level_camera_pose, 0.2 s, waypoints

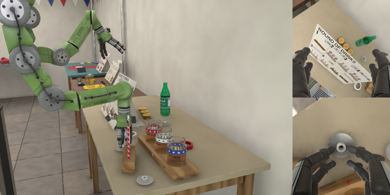R -107 511 1106, -1 100 0, 9 0 100, 24, tips 18 -20 146, 18 21 146, -18 20 147, -18 -21 146. L -209 130 1622, 44 85 29, 83 -26 -49, 126, tips 18 74 147, 18 -74 147, -18 -74 147, -18 74 147. Base. Camera 543, 0 25 97, 100 1 0
R473628526499600500509500600024t500500500i500500500m500500500r500500500 L448532656544585529583474451126t500500500i500500500m500500500r500500500 B500500500

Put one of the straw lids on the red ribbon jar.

R474630526500600500509500600017t500505500i500496500m500495500r500504500
